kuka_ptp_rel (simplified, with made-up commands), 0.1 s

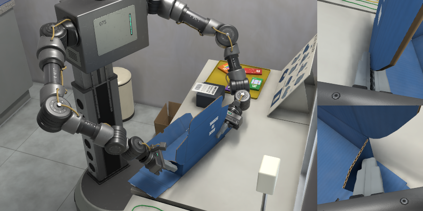R joints 73 36 -109 85 -14 2 -103, 613 -133 58, 35 64 -68, 85 -52 -6, 0. L joints 69 30 -131 61 35 40 -92, 604 129 72, 15 -94 -30, -98 -18 9, 3. Torso joints 815. Base. Camera 1507 -934 1252, -62 51 -59, 66 75 -4

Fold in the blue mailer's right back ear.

R: PTP_REL {A1 -0.18, A2 -1.83, A3 0.63, A4 0.67, A5 -0.55, A6 -3.43, A7 1.72}
L: PTP_REL {A1 0.06, A2 0.00, A3 -0.05, A4 0.13, A5 -0.05, A6 -0.11, A7 -0.05}
L: GRIP(0.0)
